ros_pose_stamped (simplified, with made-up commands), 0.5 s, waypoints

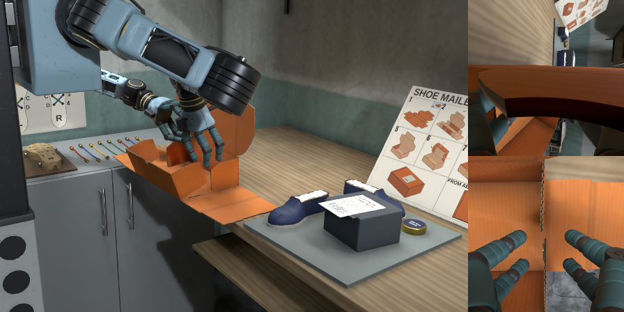R 357 -134 976, 26 1 -97, 4 -100 0, 40, tips 18 -28 131, 19 28 131, -19 28 131, -19 -28 131. L 420 86 993, 33 -88 -34, 3 -35 94, 56, tips 19 36 131, 19 -36 131, -19 -36 131, -19 36 131. Base. Camera -276 -1204 1376, 53 79 -31, 83 -55 1
right_pose: {position: {x: 0.3568, y: -0.1343, z: 0.9762}, orientation: {x: -0.991, y: -0.022, z: -0.129, w: 0.004}}
right_gripper: {position: 0.0396}
right_thumb: {thumb_x: 0.0185, thumb_y: -0.0281, thumb_z: 0.1311}
right_index: {index_x: 0.0186, index_y: 0.0277, index_z: 0.1312}
right_middle: {middle_x: -0.0186, middle_y: 0.0277, middle_z: 0.1313}
right_ring: {ring_x: -0.0186, ring_y: -0.0277, ring_z: 0.1310}
left_pose: {position: {x: 0.4198, y: 0.0864, z: 0.9930}, orientation: {x: 0.811, y: 0.107, z: 0.129, w: 0.561}}
left_gripper: {position: 0.0559}
left_thumb: {thumb_x: 0.0188, thumb_y: 0.0360, thumb_z: 0.1310}
left_index: {index_x: 0.0186, index_y: -0.0361, index_z: 0.1312}
left_middle: {middle_x: -0.0186, middle_y: -0.0365, middle_z: 0.1310}
left_ring: {ring_x: -0.0186, ring_y: 0.0355, ring_z: 0.1312}
base: {forward: 0.0000, left: 0.0000, turn_left: 0.000}

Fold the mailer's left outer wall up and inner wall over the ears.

right_pose: {position: {x: 0.3646, y: -0.1340, z: 0.9173}, orientation: {x: -0.991, y: -0.021, z: -0.132, w: 0.002}}
right_gripper: {position: 0.0403}
right_thumb: {thumb_x: 0.0185, thumb_y: -0.0286, thumb_z: 0.1309}
right_index: {index_x: 0.0186, index_y: 0.0281, index_z: 0.1319}
right_middle: {middle_x: -0.0186, middle_y: 0.0280, middle_z: 0.1313}
right_ring: {ring_x: -0.0186, ring_y: -0.0280, ring_z: 0.1311}
left_pose: {position: {x: 0.4196, y: 0.0854, z: 0.9833}, orientation: {x: 0.805, y: 0.110, z: 0.124, w: 0.570}}
left_gripper: {position: 0.0762}
left_index: {index_x: 0.0186, index_y: -0.0558, index_z: 0.1299}
left_middle: {middle_x: -0.0186, middle_y: -0.0580, middle_z: 0.1282}
left_ring: {ring_x: -0.0186, ring_y: 0.0358, ring_z: 0.1312}
